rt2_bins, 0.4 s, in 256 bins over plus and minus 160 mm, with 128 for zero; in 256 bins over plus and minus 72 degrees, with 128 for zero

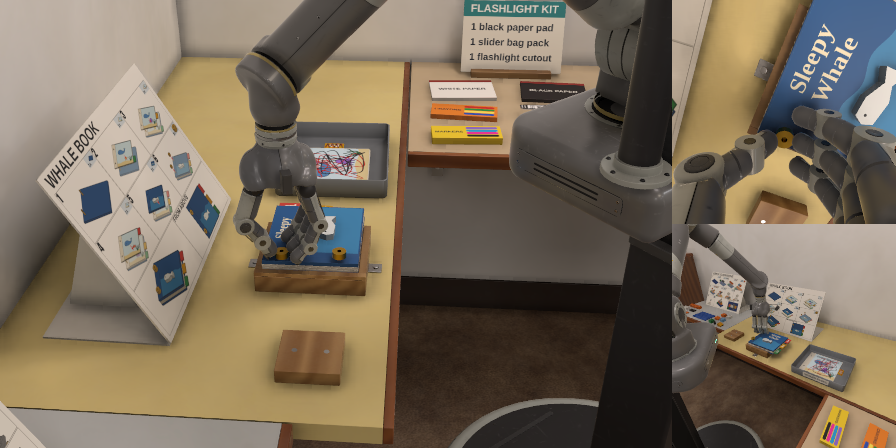R 340 446 78, 0 0 -100, -34 -94 -1, 14, tips 0 -19 175, 30 17 177, 0 19 178, -30 17 177. Base. Camera -636 1039 804, 69 -50 -52, -59 -81 -1

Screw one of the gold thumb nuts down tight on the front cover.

0 127 128 129 128 128 105 255 128 128 128 128 128 128 128 128 128 128 128 128 128 128 128
